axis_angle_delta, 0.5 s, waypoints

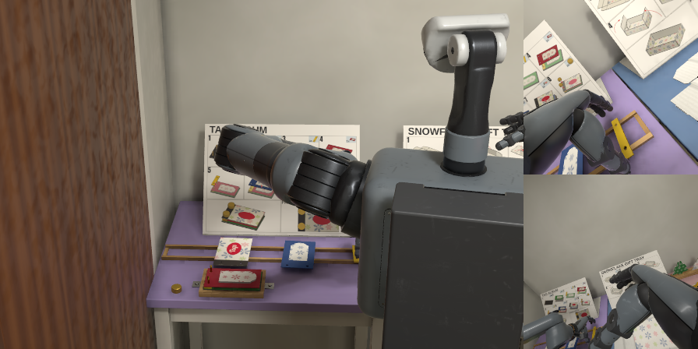R 490 -93 1213, 12 86 -50, 99 -15 -1, 96, tips 17 -13 122, 29 106 123, 6 107 125, -18 107 121. L 617 215 849, 1 -1 -100, -98 -19 -1, 88, tips 16 5 123, 28 -99 125, 6 -99 125, -13 -40 67. Base. Camera -1015 39 1787, 88 23 -42, 25 -97 -1

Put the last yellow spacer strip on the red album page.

right position: 0.0 0.1 0.0
left position: 0.1 0.0 -2.9; rotation: -0.15 -0.46 0.87 0.5; gripper: 8.9; index: 0.0 0.0 0.0; middle: 0.0 0.0 0.0; ring: 0.0 0.0 0.0
base: 0.0 0.0 0.0
